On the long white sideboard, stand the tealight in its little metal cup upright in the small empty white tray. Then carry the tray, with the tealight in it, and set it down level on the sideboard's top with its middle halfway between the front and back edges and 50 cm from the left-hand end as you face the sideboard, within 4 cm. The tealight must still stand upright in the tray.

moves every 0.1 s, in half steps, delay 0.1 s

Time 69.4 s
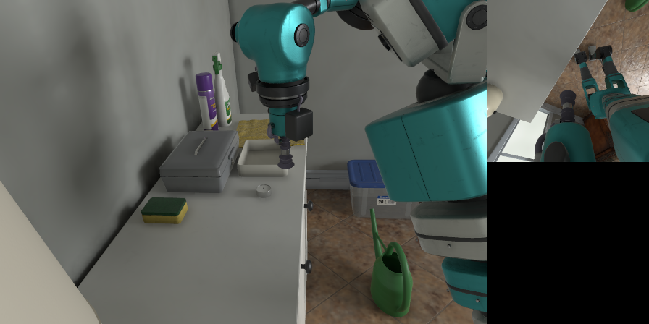C527 R512561368500600500581500558040e555510423

hold
R499506512
R496512532500502500500
R493522557
R490530577500502500500
R487536592500504500500
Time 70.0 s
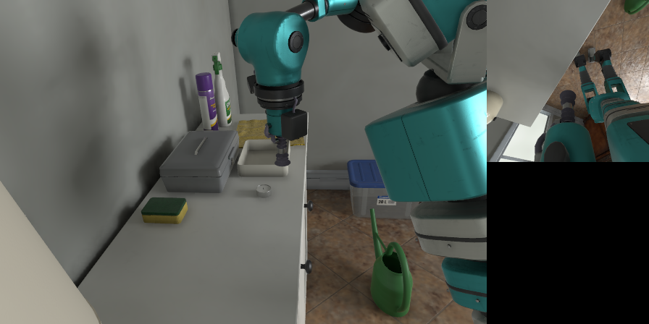C527 R511565377500600500582500557040e556512429

R488538598e526524556
R488538601500502500500e528524553
R488540601500504500500
R487542599
R488542598503502500500
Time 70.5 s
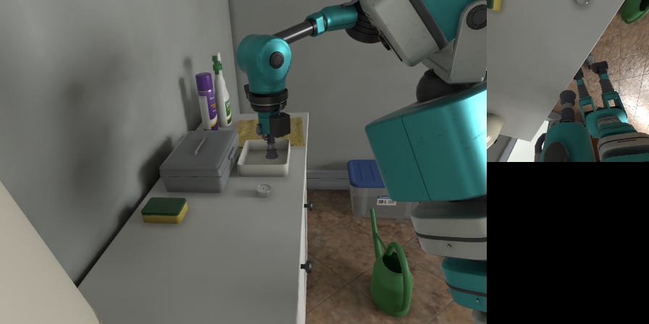C527 R508576405500600499584500555040e564520444

R489544596503502500500
R488548595500504500500
R487554592e516534526
R489558589502502501500
R490560577502504501500
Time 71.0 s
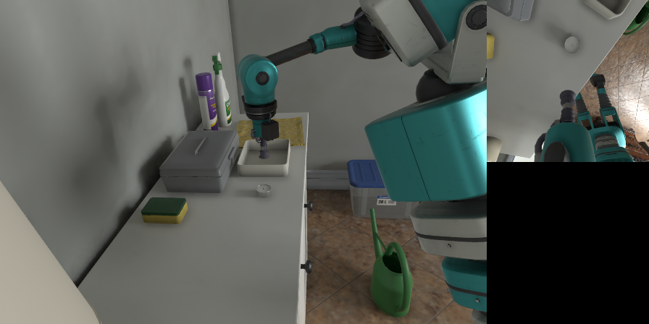C527 R505590432500600499585500553040e569531454

R493566564
R495558541
R497542520
R498522506
R500508500
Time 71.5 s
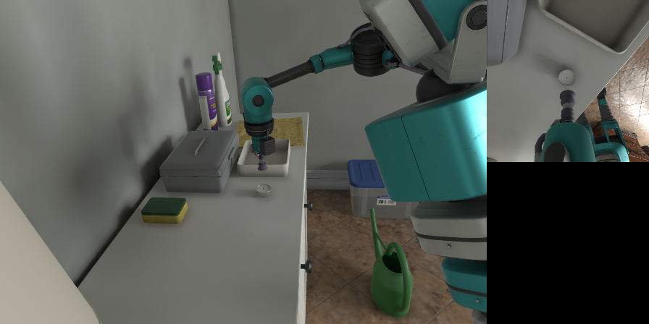C527 R503605444500600500586500551040e570541458

hold
hold
R499502502
R499520502
R499542502
R497556500
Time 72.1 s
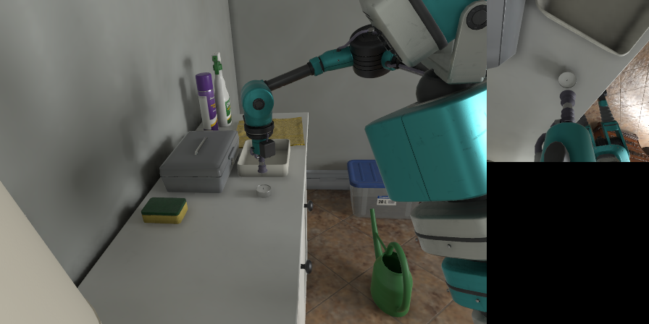C527 R503607444500600500586500551040e569543458

R497558500500502500460
R500544500
R500528500
R500514500
hold
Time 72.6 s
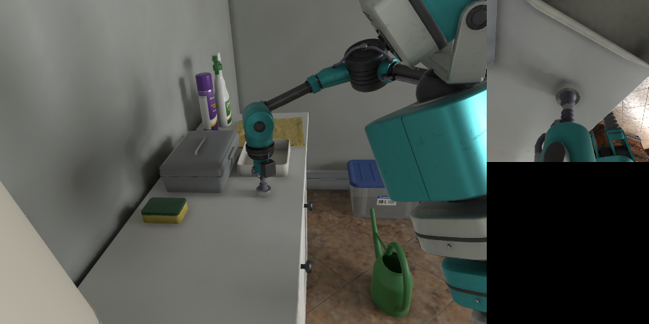C527 R503620444500600500586500550000e567550458

hold
hold
hold
R500490500
R500472503
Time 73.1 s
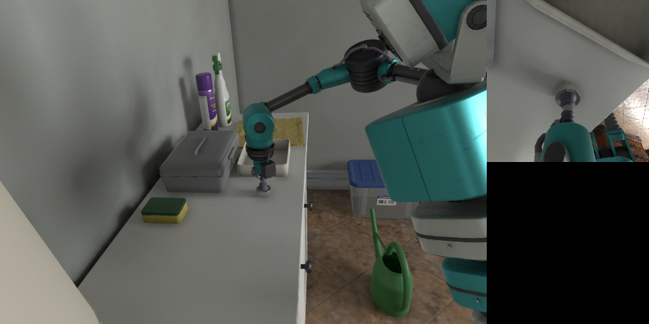C527 R503620444500600500586500551000e567551458

R502450514e512468504
R505440531e516460505
R507446555e523474509
R509460579
R511478593
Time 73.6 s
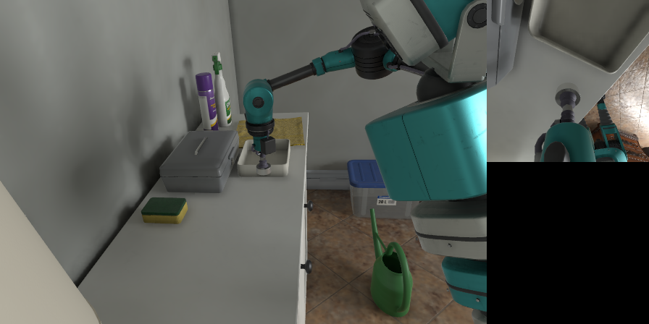C527 R504606454500600500586500551000e571544459

R514490597
R512496598
R512500598
R512502585
R509506569
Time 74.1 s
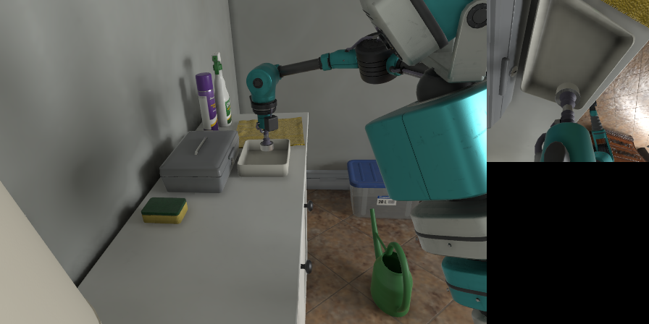C527 R508604481500600499586500550000e574547462

R506508546
R502510524
R500506510
R500504503
hold
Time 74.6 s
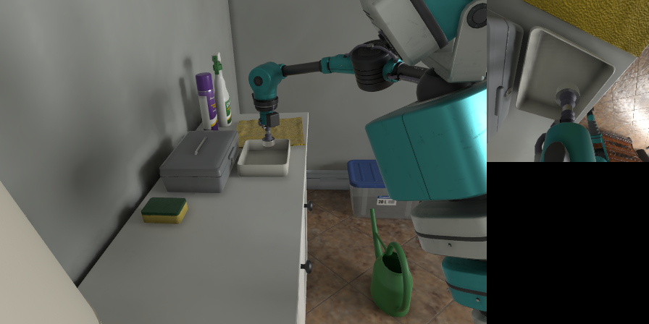C527 R509606490500600500586500551000e572551461

hold
R500518500
R500536500
R498546499
R498548499
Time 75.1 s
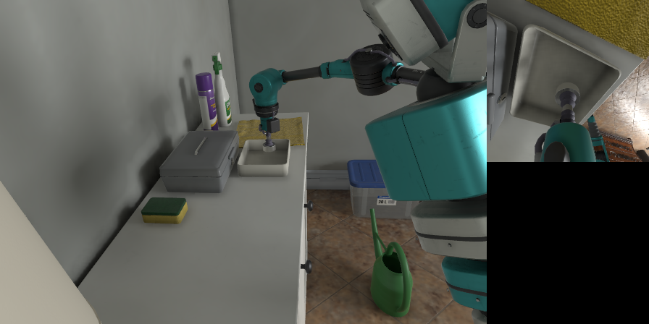C527 R509611490500600500586500551000e572554461

R500538500
R502524501
R500510500
R500504500
hold
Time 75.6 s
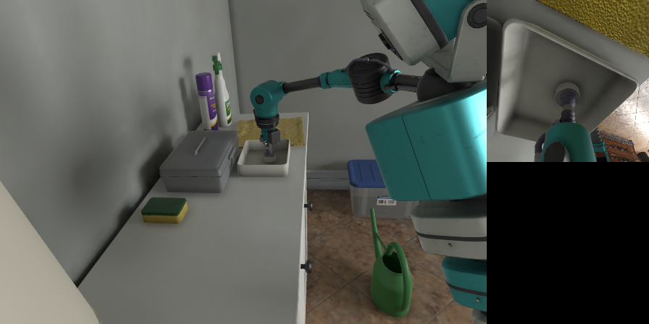C527 R509618490500600500586500551000e571559460

hold
R500502500500500500530
hold
hold
hold
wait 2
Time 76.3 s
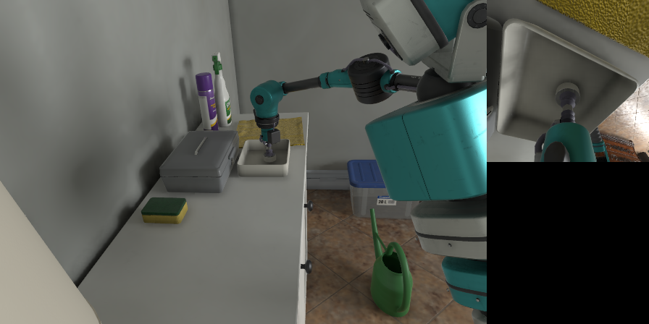C527 R509619490500600500586500551040e571559460

R500496500
R500484500
R505474506
R514466515
R526470526
R539484538
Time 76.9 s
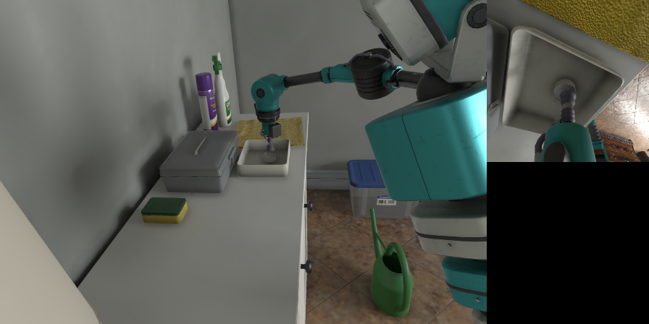C527 R510613491500600500586500551040e572556461

R539496538
R529500528
R515500516
R507500508
hold
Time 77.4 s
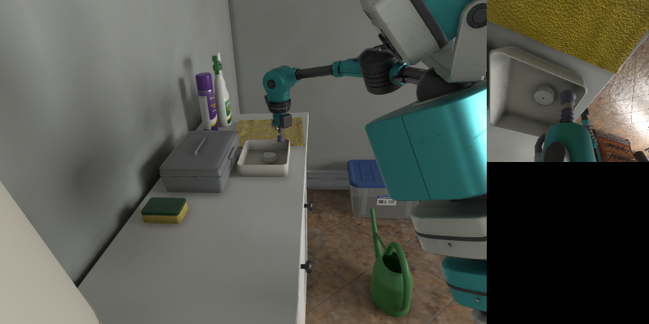C527 R519611499500600500586500551040e578555464

hold
hold
R498518499
R498536499
R498546499
R500546500500500500460
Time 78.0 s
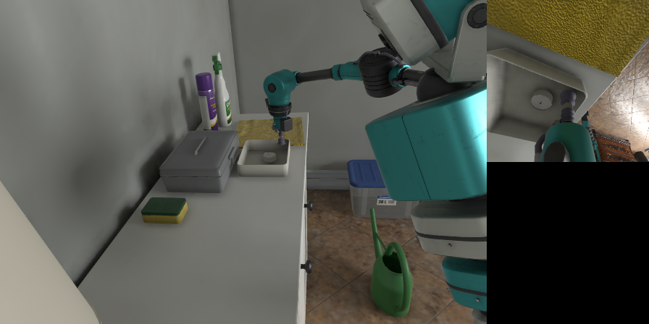C527 R519615499500600500586500551040e577557464

R502536501
R500522500
hold
R498506499
hold
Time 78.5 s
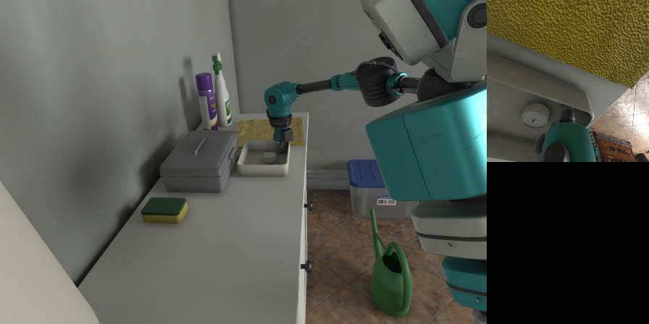C527 R519623500500600500586500550000e576562463

hold
R500496500
R501486498
R502472497
R503464492
R505470489
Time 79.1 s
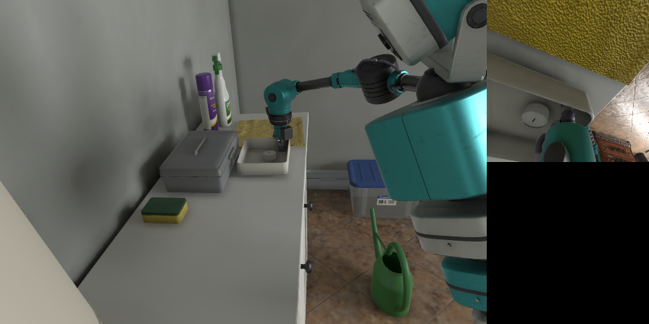C527 R519620499500600500586500551000e577560463

R508482486
R504492491
hold
hold
R500498500
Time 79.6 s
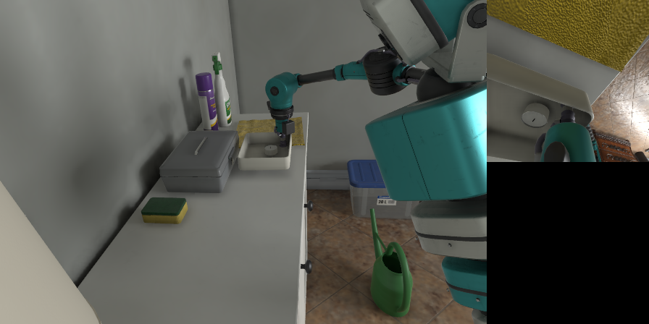C527 R520616497500600500586500551000e581556465

R500498497
R499500484e509484501
R499500467e512484507
R497498446e521480505
R496498428e518478506
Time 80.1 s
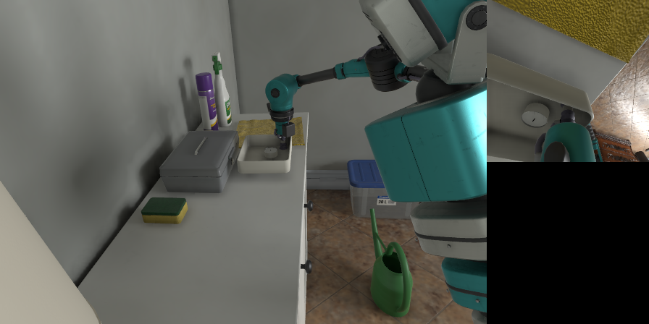C527 R520616491500600500586500551000e582554466

R495500412
R494498404
R490498399
R487500399
R484500399
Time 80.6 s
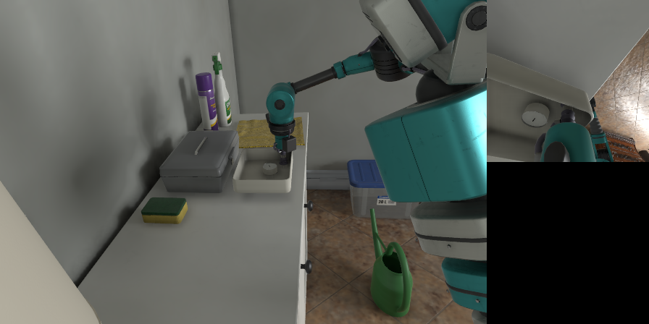C527 R517615465500600500586500551000e584548466

R482498400
R477498399
R474500399e450486473
R469500403
R465498405
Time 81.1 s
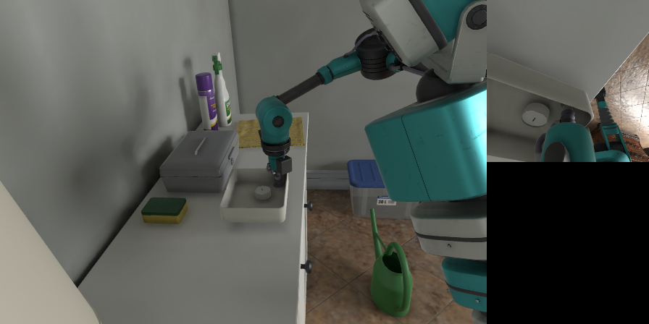C527 R511615437500600500586499551000e574545461

R461498407
R455500410
R448500412
R444500414
R441500417
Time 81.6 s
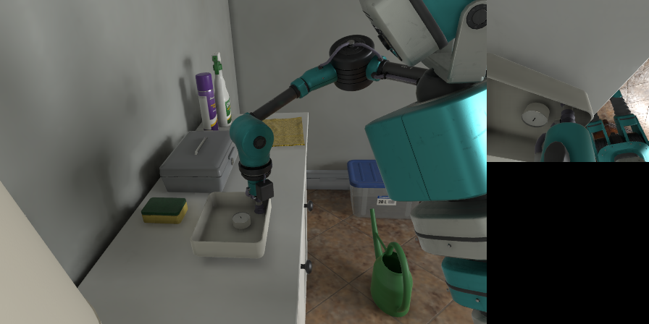C527 R498615412501600500586499551000e556546448

R440502419
R446510425
R454516437500498503500e462542440
R469522458e482572464
R482524474499498502500e500612480
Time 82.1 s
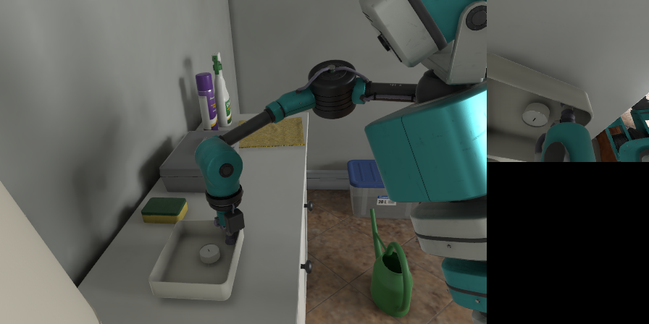C527 R484618392500600500586500551000e542554429

R491524491499500502500e509608487
R498524503e509566491
R499514504e505526496
hold
hold
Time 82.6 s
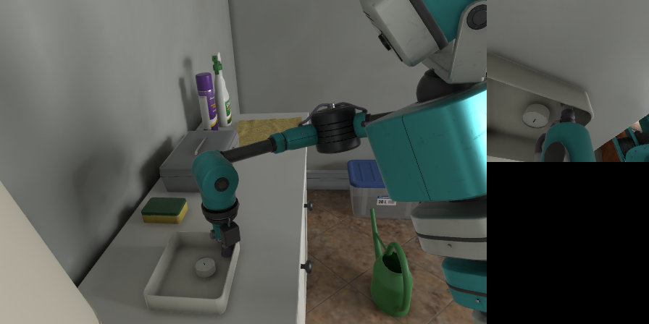C527 R482623390500600500586501551000e543574425

R502506501500500500530
hold
R500504503501500498500
hold
hold
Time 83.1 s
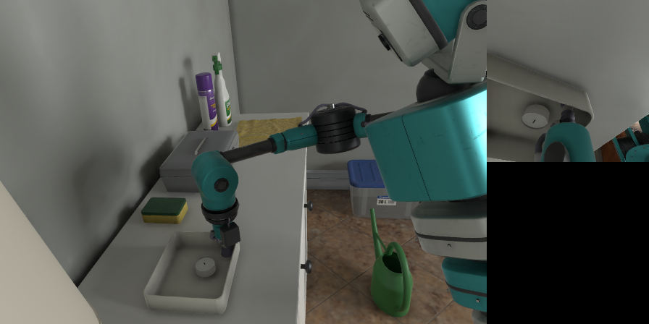C527 R482623390500600500586500551040e543574425

R500494500e503508500
R500482500e502502501
R500458500e498480506
R500430500
R510418507
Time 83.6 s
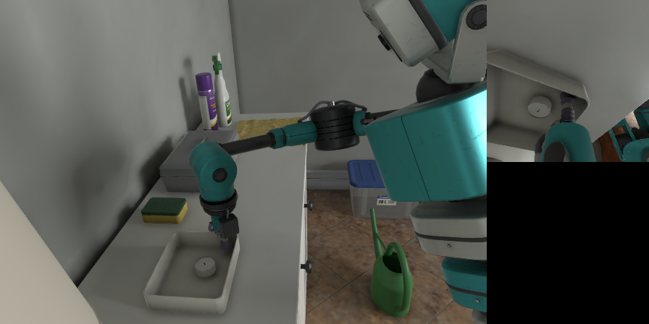C527 R482616390500600500586500551040e542573426

R524418518
R542430531e523460554
R558448543e536464569
R558466543e540480561
R544480532e533486544
